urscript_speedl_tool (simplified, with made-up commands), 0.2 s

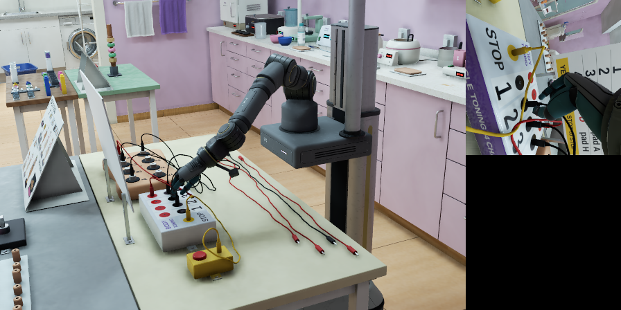R -175 599 1366, -43 86 28, -73 -16 -66, 8, tips 11 25 104, 13 55 106, 5 37 55. Base. Camera 1456, -1 34 94, 100 4 0

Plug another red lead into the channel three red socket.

speedl(in_tool([-0.062, -0.011, -0.222, 0.00, 0.00, 0.00]), a=5)
rq_move(223)
set_thumb([0.006, 0.004, 0.000])
set_index([-0.001, -0.011, -0.002])
set_middle([0.000, -0.007, 0.007])
set_base([0.000, 0.000, 0.00])
